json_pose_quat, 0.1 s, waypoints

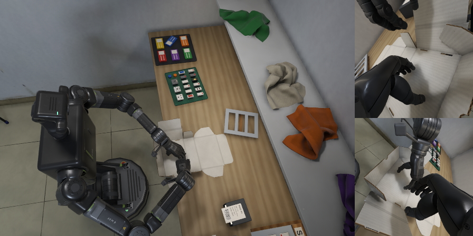R 492 -126 936, 14 2 -99, -1 100 1, 39, tips 15 20 125, 21 73 126, 4 74 125, -13 73 122, -28 75 109. L 476 -10 826, 2 -1 -100, -83 56 -2, 71, tips 15 -4 125, 21 -91 126, 4 -91 125, -13 -92 122, -28 -94 107. Base. Camera 363 -472 2234, 11 46 -88, 98 -17 3
{"right": {"position": [0.492, -0.126, 0.936], "rotation": [0.069, -0.003, 0.998, 0.008], "gripper": 0.039, "thumb": [0.015, 0.020, 0.125], "index": [0.021, 0.073, 0.126], "middle": [0.004, 0.074, 0.125], "ring": [-0.013, 0.073, 0.122], "little": [-0.028, 0.075, 0.109]}, "left": {"position": [0.476, -0.010, 0.826], "rotation": [0.004, -0.468, 0.883, -0.008], "gripper": 0.071, "thumb": [0.015, -0.004, 0.125], "index": [0.021, -0.091, 0.126], "middle": [0.004, -0.091, 0.125], "ring": [-0.013, -0.092, 0.122], "little": [-0.028, -0.094, 0.107]}, "base": [0.000, 0.000, 0.000]}

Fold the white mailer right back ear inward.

{"right": {"position": [0.541, -0.123, 0.924], "rotation": [0.055, 0.006, 0.998, 0.016], "gripper": 0.023, "thumb": [0.016, 0.028, 0.123], "index": [0.021, 0.068, 0.124], "middle": [0.004, 0.071, 0.125], "ring": [-0.013, 0.072, 0.122], "little": [-0.028, 0.074, 0.109]}, "left": {"position": [0.476, -0.024, 0.824], "rotation": [0.005, -0.590, 0.807, -0.007], "gripper": 0.078, "thumb": [0.015, 0.000, 0.125], "index": [0.021, -0.093, 0.126], "middle": [0.004, -0.093, 0.126], "ring": [-0.013, -0.094, 0.122], "little": [-0.028, -0.095, 0.107]}}
